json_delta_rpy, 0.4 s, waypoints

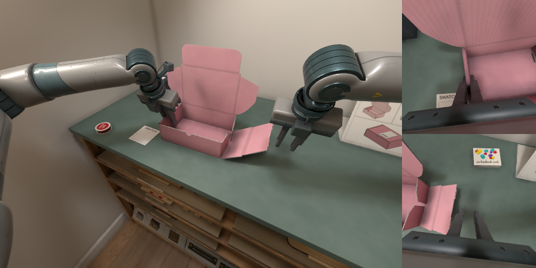R 543 -149 79, 37 -8 -93, -21 -98 0, 30. L 635 240 33, 37 -8 -92, -21 -98 0, 9. Base. Head 12 40. Camera 136 18 424, 75 16 -65, 21 -98 0

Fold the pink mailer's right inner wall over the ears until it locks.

{"right": {"position": {"x": 4.7, "y": 15.4, "z": -2.5}, "rotation": {"roll": 0.0, "pitch": 0.2, "yaw": 0.0}}, "left": {"position": {"x": 0.1, "y": -1.4, "z": -9.5}, "rotation": {"roll": -0.3, "pitch": 0.6, "yaw": -0.3}, "grip": 0.03}}
